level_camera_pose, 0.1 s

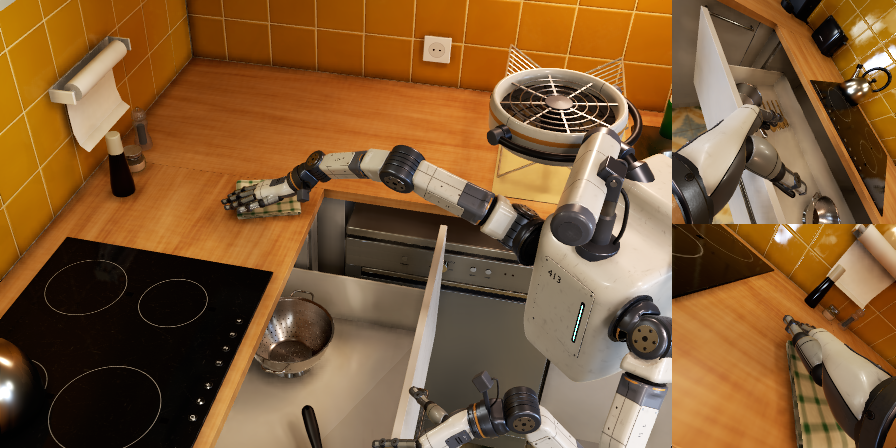R -182 1222 1539, -23 97 -2, -96 -22 17, 28, tips 56 104 74, 26 140 101, 5 154 102, -17 145 97, -39 121 87. L 110 1141 873, -69 32 65, 56 -32 76, 96, tips 15 12 123, 21 -106 124, 4 -106 125, -13 -107 122, -28 -104 102. Camera 2176, 0 62 78, 100 0 0
R454805635477597498404478517028t500500500i500500500m500500500r500500500l500500500 L527785468431532565556468576096t500500500i500500500m500500500r500500500l500500500

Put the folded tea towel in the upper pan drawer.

R454810635477597497404478517029t500501500i500503497l499502497 L528785468431532565556468576096
